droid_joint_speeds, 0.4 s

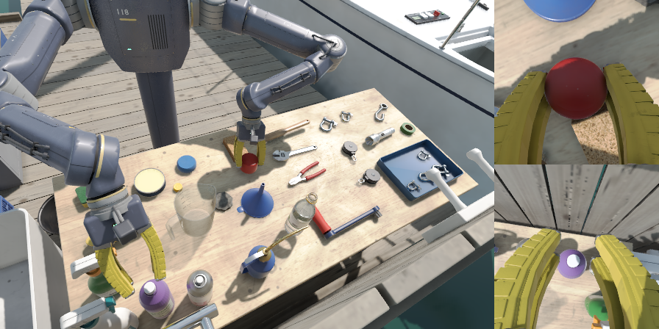R joints 90 13 -74 59 -143 77 10, 897 -48 1192, 68 19 -71, 27 -96 0, 37. L joints 79 62 -97 133 -155 86 -132, 501 293 946, 42 -4 -91, -9 -100 0, 59. Camera 1052 39 1748, -54 24 -80, 25 96 12

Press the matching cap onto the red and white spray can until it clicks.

[0.10, 0.40, -0.08, 0.65, 0.48, 0.48, -0.52, 0.53, 0.47, -0.14, 0.20, -0.13, 0.48, 0.35, -0.27, 0.55]
